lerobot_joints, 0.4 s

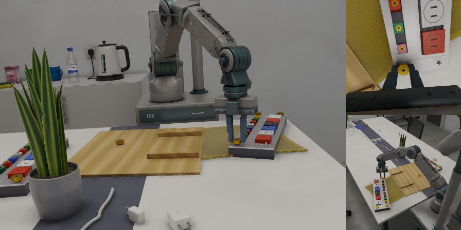R joints -10 52 19 73 -18 57 -124, 647 225 53, 0 0 -100, 41 91 0, 24. Torso joints 431. Base. Camera 1643 87 355, -97 -4 -22, -3 100 -7
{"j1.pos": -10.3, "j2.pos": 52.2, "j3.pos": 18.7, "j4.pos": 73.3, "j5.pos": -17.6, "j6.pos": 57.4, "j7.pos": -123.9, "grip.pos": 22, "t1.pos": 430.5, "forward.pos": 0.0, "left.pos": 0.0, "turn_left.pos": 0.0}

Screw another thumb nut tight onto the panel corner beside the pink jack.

{"j1.pos": -16.7, "j2.pos": 51.1, "j3.pos": 7.4, "j4.pos": 73.2, "j5.pos": -6.8, "j6.pos": 56.2, "j7.pos": -77.8, "grip.pos": 0, "t1.pos": 430.4, "forward.pos": 0.0, "left.pos": 0.0, "turn_left.pos": 0.0}
